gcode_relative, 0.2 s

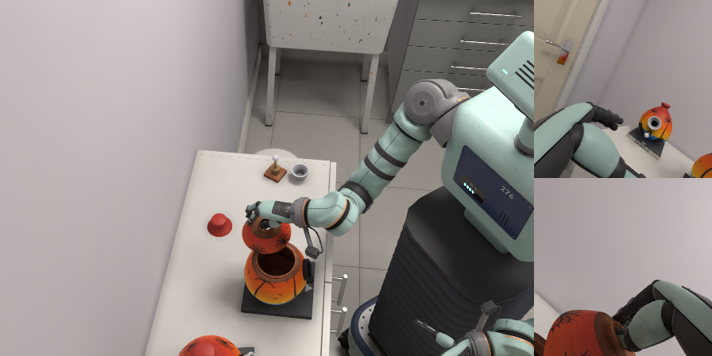R 526 -243 210, 30 -42 -86, 61 -61 51, 9, tips 12 27 106, 16 49 107, 4 48 107. L 375 133 146, 50 -83 -26, -87 -48 -11, 81, tips 13 10 103, 18 -89 104, 3 -89 105. Base. Camera 827 334 1188, -31 -54 -78, -87 50 0

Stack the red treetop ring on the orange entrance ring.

T1 G91 G1 X1.5 Y33.0 Z-8.0 A-1.2 B-0.4 C-5.0 S0.0
